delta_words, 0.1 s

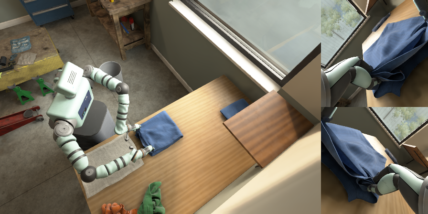R -44 1308 340, 15 98 9, 83 -18 53, 0, tips 13 31 105, 18 44 106, 3 44 106. L -145 1308 504, 16 98 9, -83 18 -52, 0, tips 12 -33 104, 19 -41 105, 5 -43 104. Base. Camera 1342, 2 88 48, 100 -3 0

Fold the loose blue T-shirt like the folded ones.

R right 2 up 11 away 1 close 1t507544470i497470481m502484491 L right 1 up 11 away 1 tipaway 0t507462474i494529481m499511493 B500500500
